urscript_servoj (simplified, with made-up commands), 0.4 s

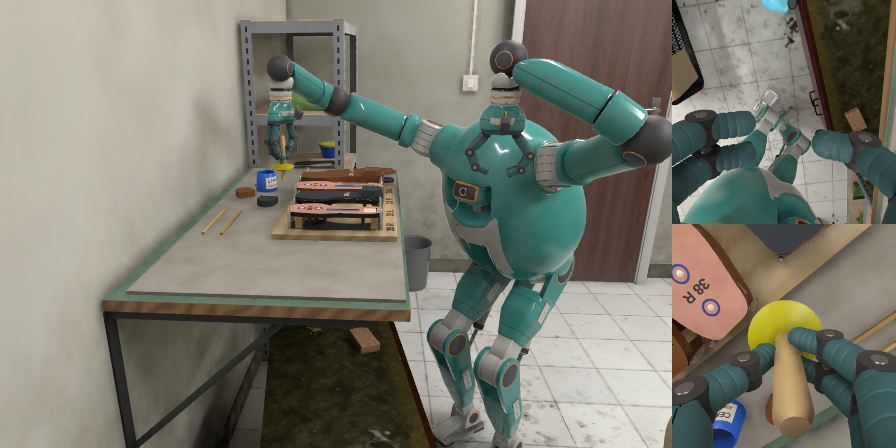R joints 131 74 -75 73 105 -109 15, 571 -313 170, 3 3 -100, 96 28 3, 6, tips 0 -13 144, 12 11 146, -12 10 146. L joints 128 92 -55 116 -54 115 16, 367 273 199, 0 0 -100, 65 -76 0, 35, tips 0 27 130, 12 -26 131, -12 -26 131. Torso joints 371. Base. Camera 1247 993 466, -52 -79 -33, -84 55 -1
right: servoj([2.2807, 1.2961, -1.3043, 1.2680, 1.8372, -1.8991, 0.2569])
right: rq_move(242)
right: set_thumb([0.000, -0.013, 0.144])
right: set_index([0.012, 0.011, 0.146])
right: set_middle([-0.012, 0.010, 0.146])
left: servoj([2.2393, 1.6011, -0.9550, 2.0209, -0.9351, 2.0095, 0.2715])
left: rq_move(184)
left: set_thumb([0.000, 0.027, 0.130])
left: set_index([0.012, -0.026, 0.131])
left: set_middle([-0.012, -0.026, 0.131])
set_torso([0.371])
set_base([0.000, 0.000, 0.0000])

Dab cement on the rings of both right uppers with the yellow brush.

right: servoj([2.2187, 1.4754, -1.2704, 1.2484, 1.7915, -1.9376, 0.0467])
right: rq_move(255)
right: set_thumb([0.000, 0.005, 0.136])
right: set_index([0.012, -0.004, 0.140])
right: set_middle([-0.012, -0.004, 0.139])
left: set_thumb([0.000, 0.026, 0.130])
left: set_index([0.012, -0.025, 0.131])
left: set_middle([-0.012, -0.025, 0.131])
set_base([0.000, 0.000, -0.0003])
